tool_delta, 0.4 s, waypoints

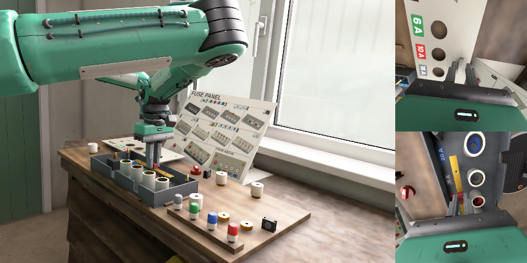R -110 290 854, 0 100 -1, -71 -1 -70, 13. L -153 289 1168, 0 100 0, 72 0 70, 23. Base. Camera 1145, 2 21 98, 100 -8 0

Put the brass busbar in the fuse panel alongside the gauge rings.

R501501504500500500487 L499500500500500500500 B500500500
